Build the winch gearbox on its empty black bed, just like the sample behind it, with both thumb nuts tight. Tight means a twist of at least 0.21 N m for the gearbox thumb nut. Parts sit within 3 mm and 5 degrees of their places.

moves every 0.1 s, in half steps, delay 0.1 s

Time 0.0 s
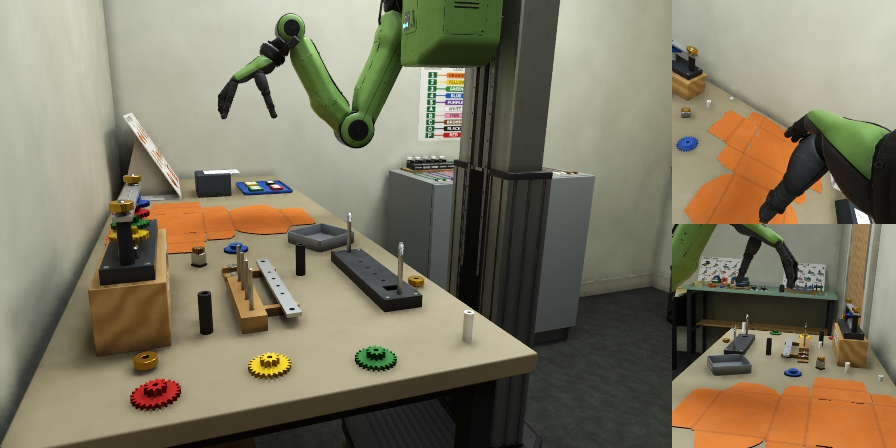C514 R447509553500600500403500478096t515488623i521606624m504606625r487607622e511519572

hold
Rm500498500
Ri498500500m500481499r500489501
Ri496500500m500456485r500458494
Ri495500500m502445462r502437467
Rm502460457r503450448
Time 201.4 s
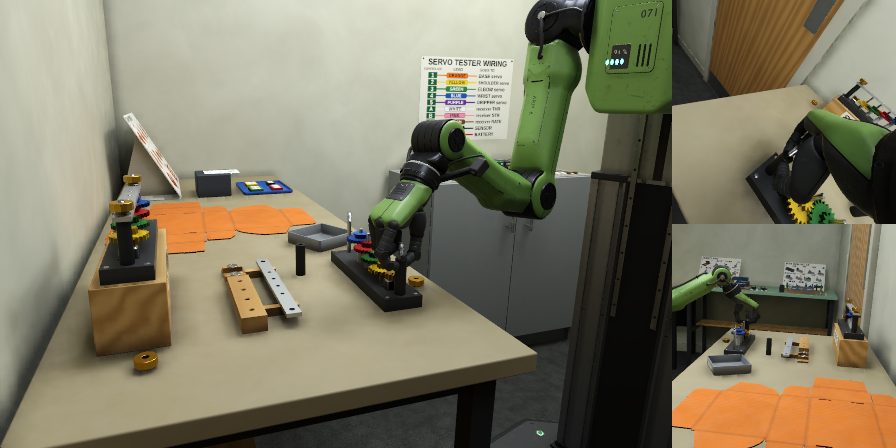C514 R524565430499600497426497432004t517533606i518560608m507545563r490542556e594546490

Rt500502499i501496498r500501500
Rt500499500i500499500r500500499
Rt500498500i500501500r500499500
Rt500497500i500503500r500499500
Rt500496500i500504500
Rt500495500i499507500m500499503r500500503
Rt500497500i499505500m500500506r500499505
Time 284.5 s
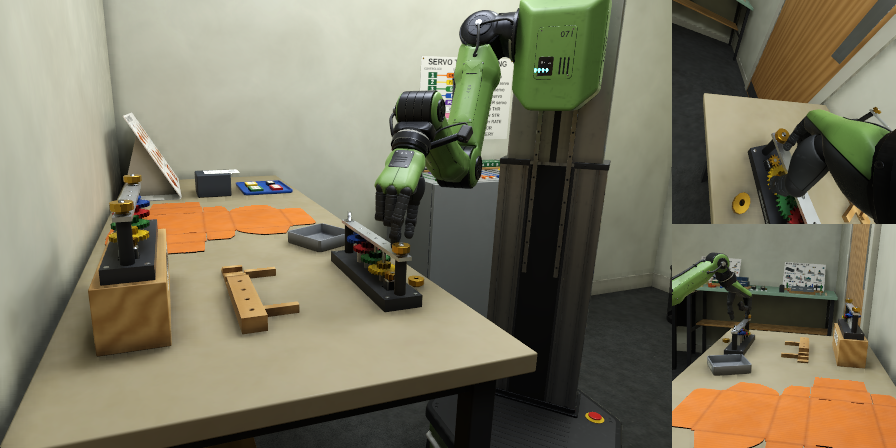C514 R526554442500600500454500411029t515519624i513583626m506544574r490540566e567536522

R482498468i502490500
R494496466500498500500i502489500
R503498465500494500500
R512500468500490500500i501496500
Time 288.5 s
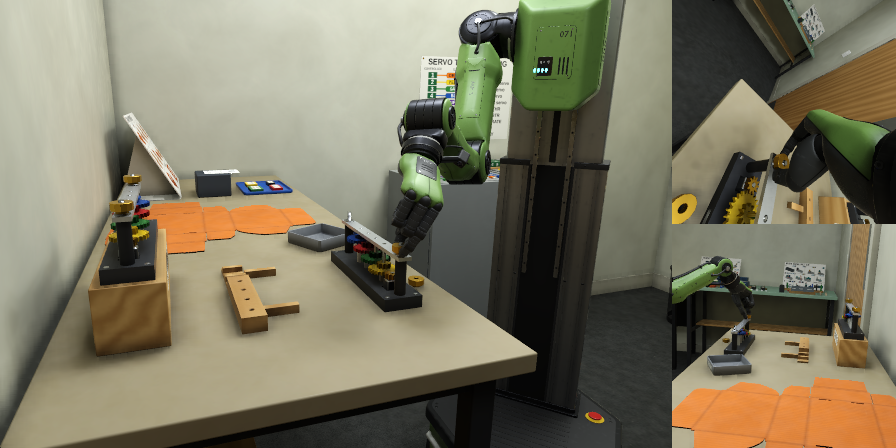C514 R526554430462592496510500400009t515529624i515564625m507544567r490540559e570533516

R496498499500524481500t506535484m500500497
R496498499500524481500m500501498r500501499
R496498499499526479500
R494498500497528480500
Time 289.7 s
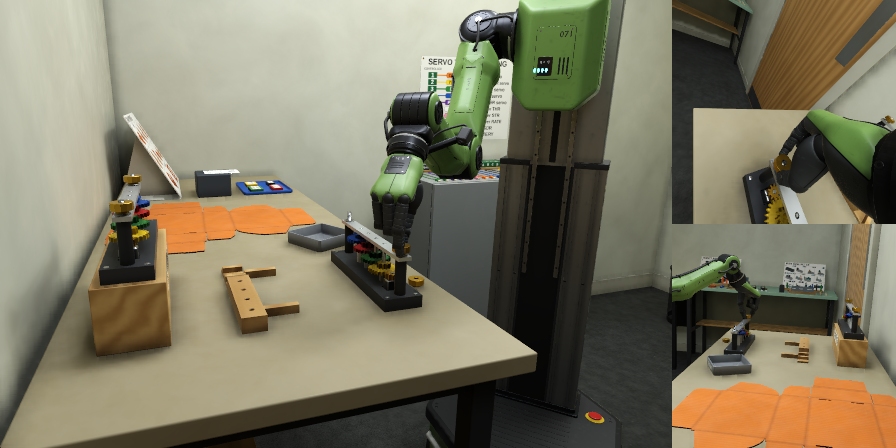C514 R525554429504600498453500412009t508530623i517563625m507546563r490543555e565530514

R494500506488530483500
R494500506488530483500t518535484
R496500506488528485500
R496500506487526486500
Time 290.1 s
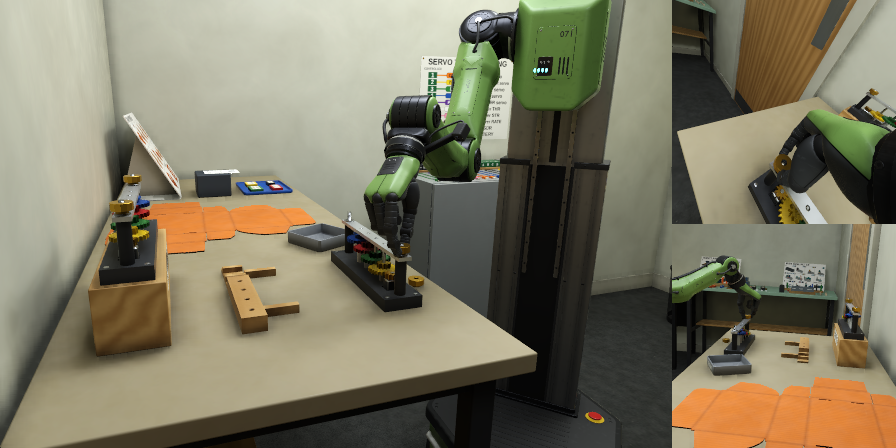C514 R525554429515598487435500424009t508530623i517563625m507546563r490543555e565532516

R496500508485526486500t519535484
R496502508485526486500
R496502506487524488500t520535483
R496500506491514493500
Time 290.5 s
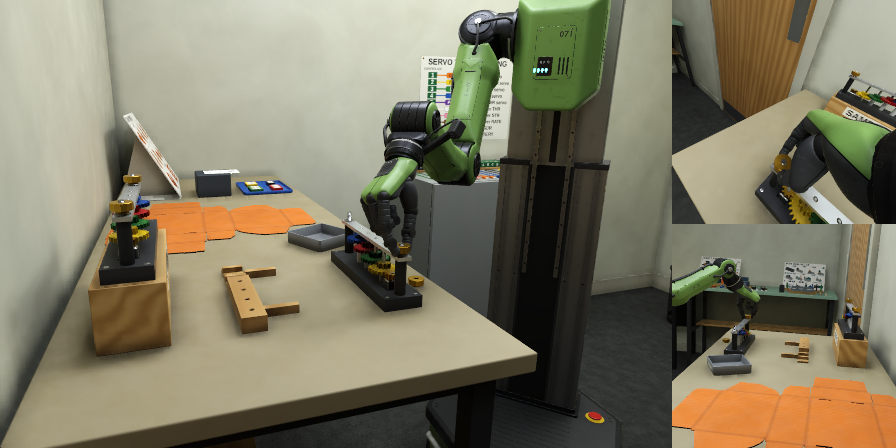C514 R525554430521594474423500437009t508531623i517564625m507546563r490543555e566535520

hold
Rt521534483
hold
Rt515525491i503474490
Rt505508499i500492498
Rt500499500i500501500
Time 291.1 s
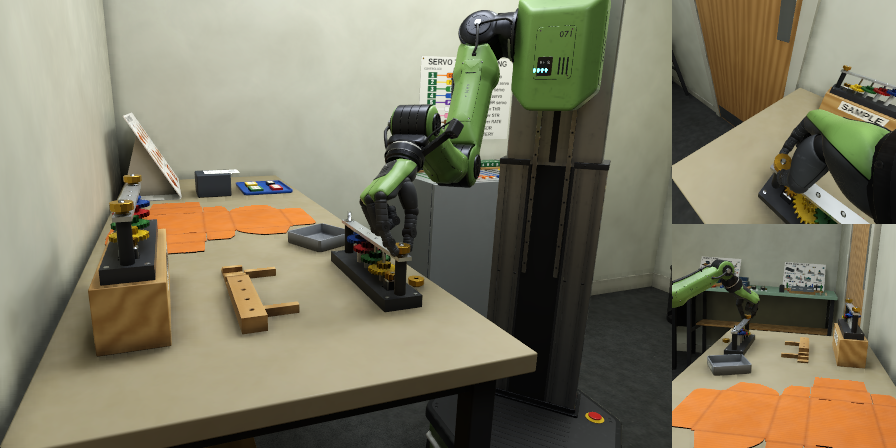C514 R525554430522593469419500441009t509531623i517565626m507546563r490543555e566536521

Rt500498500i500502500
Rt501497500i500503500
Rt501495500i500503500m500500501r500500501
R498500501t504493501i499506500m500499505r500498505
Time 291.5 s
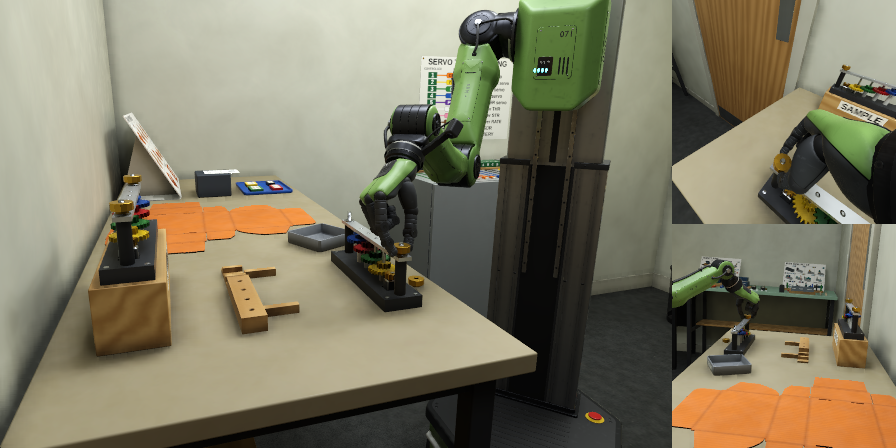C514 R525554430522593469419500441014t508528623i516568626m507546563r490543555e566536521

Rt505495501i499503499m500499506r500497506
Rt505497501m500500506r500498507
Rm500500506r500499505
Rt502500500m500499505r500500504
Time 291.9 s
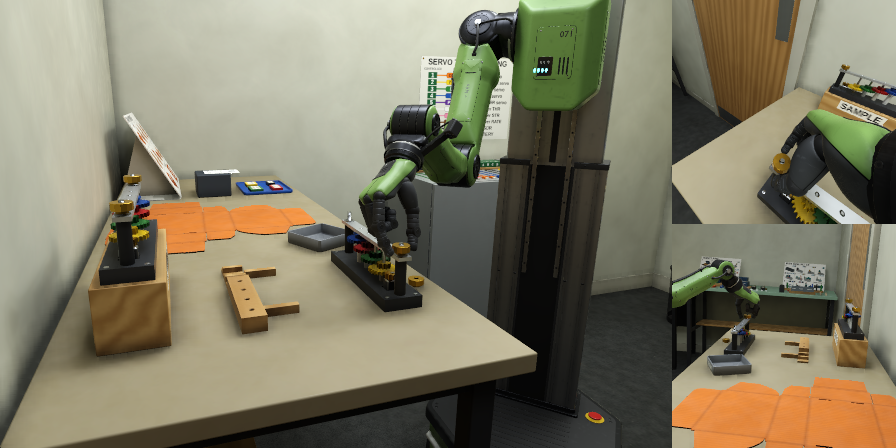C514 R525554430522593469419500442021t513522624i516572625m507545569r490540562e566536521

hold
hold
hold
R500500500503498501500m500500501
R501500497512484509500
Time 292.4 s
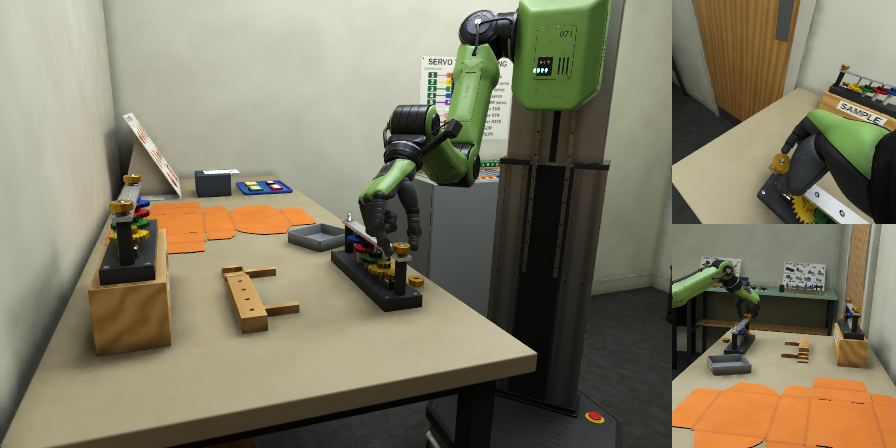C514 R525554430522593469419500442021t515522624i516572625m507544574r490540566e566536521

R502498495519470517500
R504498492522462522500
R504498494522458522500
R505498496519456525500
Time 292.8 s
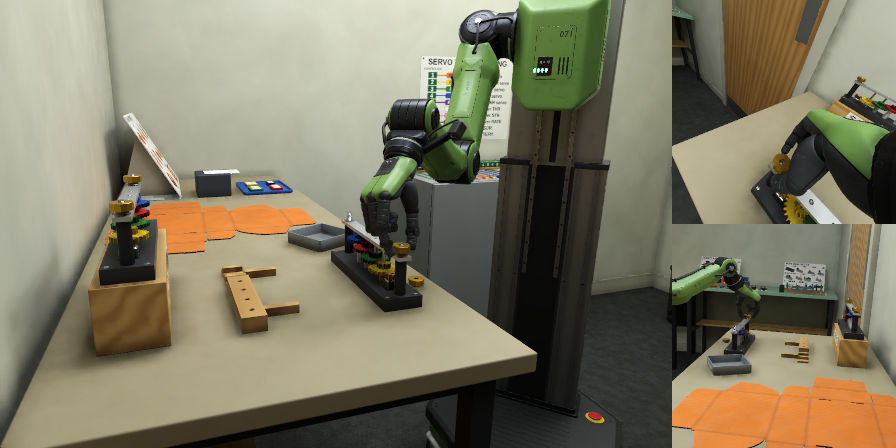C514 R525554430516597483431499428021t515522624i516572625m507544574r490540566e565533518

R505498496517454526500
R505498496516454526500
R505500496512454530500
R506502498509454531500
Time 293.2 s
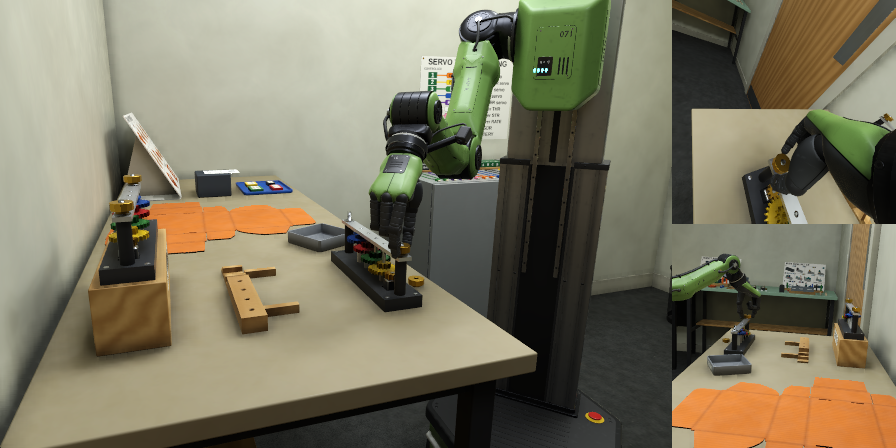C514 R525554430501600500458500409021t515522624i516572625m507544574r490540566e565530514

R506500500509456531500
R507500502506458530500
R507502502502460531500
R507502502500462532500
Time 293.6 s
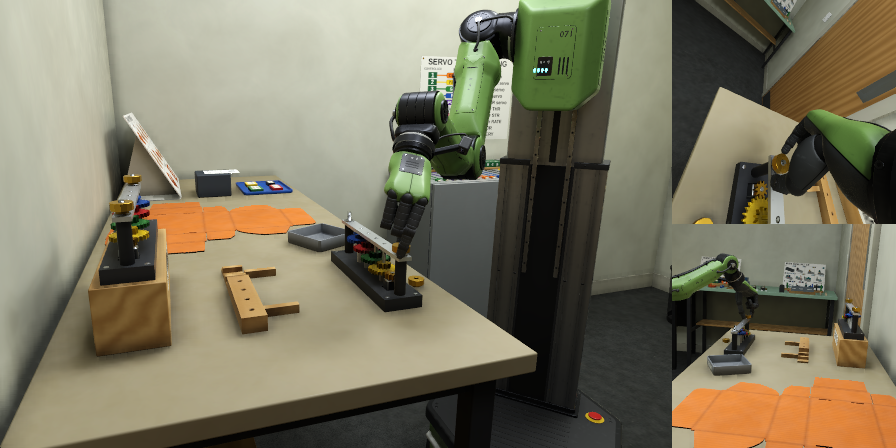C514 R525554430478598502490500401021t515522624i516572625m507544574r490540566e567531514

R505500502500468530500
R504502501500480517500
hold
hold
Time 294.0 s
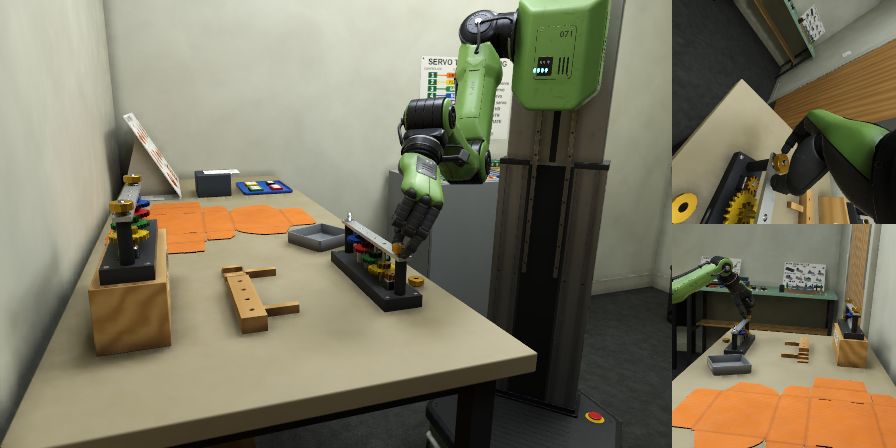C514 R526554430460591495512500401021t515522624i516572625m507544574r490540566e570533516

hold
Rt500504500i499497500
hold
Ri500496500
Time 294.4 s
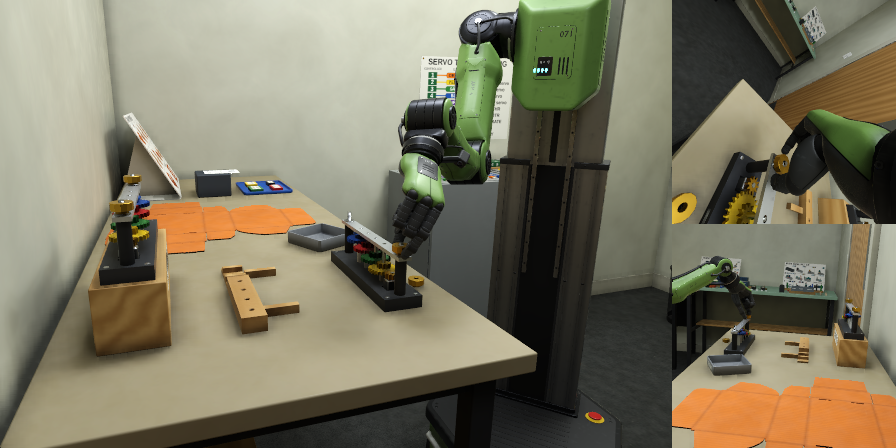C514 R526554430460591495512500401018t515524624i515571625m507544574r490540566e571533516

Rt500503500i500496500
Rt500503500i500496500
Rt500499500i500496500
Rt500498500i500496500
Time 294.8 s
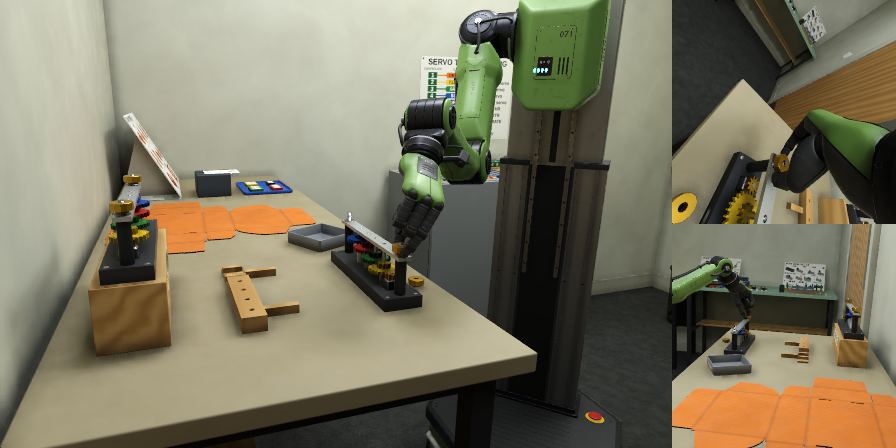C514 R526554430460591495512500401014t515526624i515567625m507544574r490540566e571533516

Rt501507498i501493498
Rt502521494i503481493m500500497r500501498
Rt502522494i503481493r500500497
Rt502516496i502486496m500500497r500500497
Rt503518495i503484495m500500497r500500497
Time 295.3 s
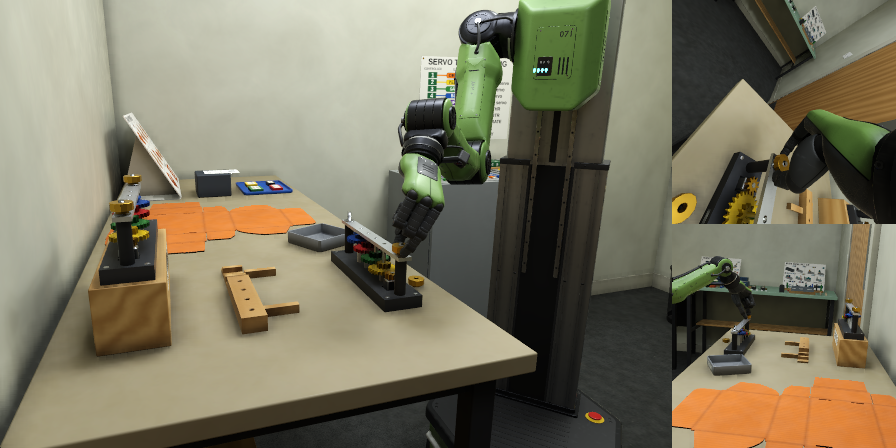C514 R526554430460591495512500401011t514528624i515564625m507544572r490540563e571533516

Rt503522493i503480493m500500497r500500497
Ri503479492m500500497r500500497
R500498500499502498500t503524492i504477491m500500497r500501497
R498498501499510492500t504528490i505474489m500500497r500501497
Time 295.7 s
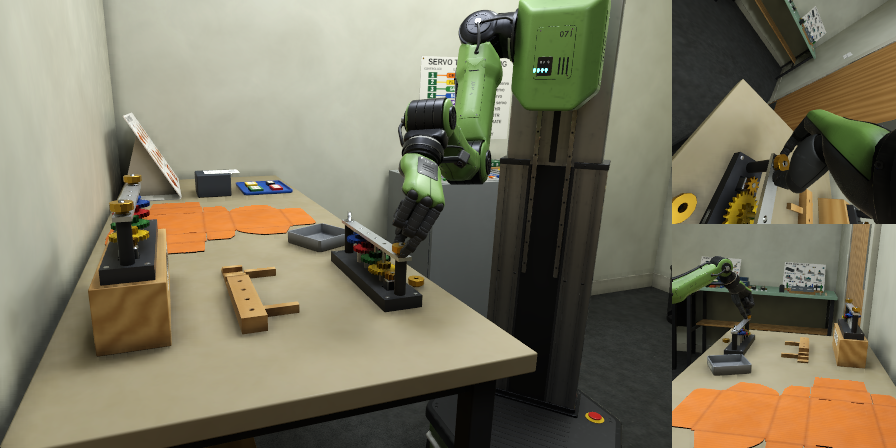C514 R526554430460591495512500401011t514528624i515564625m507544568r490541560e571533516

R496498499501518485500t505531488i505471487m500500497
R496498499502522480500t506534486i506468485m500500497r500501498
R496498499502524480500t507536484i506467484
R496498499499526479500t508536484m500501498r500501499
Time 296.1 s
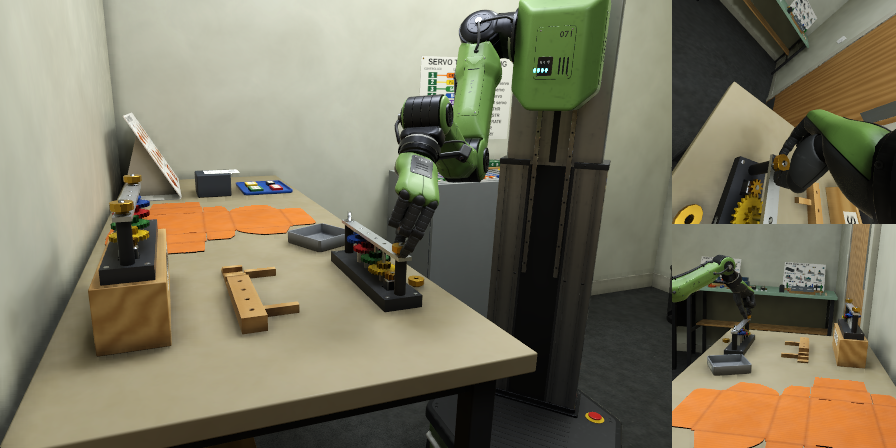C514 R526554429470595500500500400010t512528624i517563625m507544564r490542557e569532515

R494498502497526480500r500501499
R494498500497528480500
R492498501497528480500t512537484
R490498501496528482500
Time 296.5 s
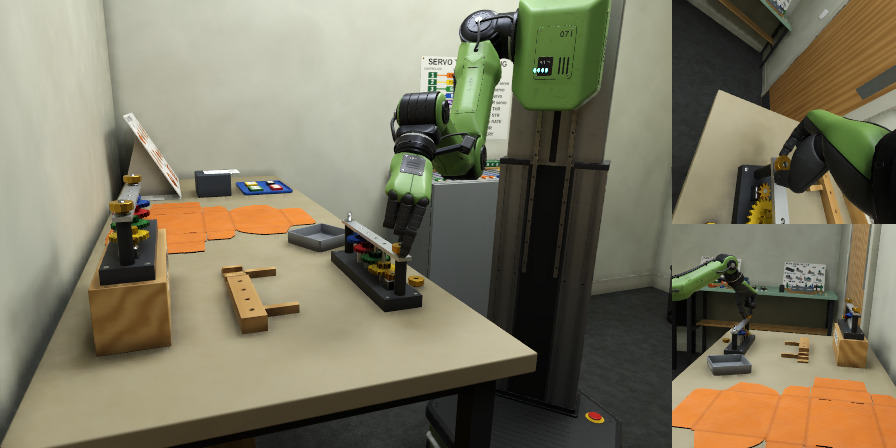C514 R526554429485599503480500402009t514529624i517562624m507545563r490543556e567530513

R489498504496530482500
R489498504493532481500
R487498505492532482500
R487498507492532482500
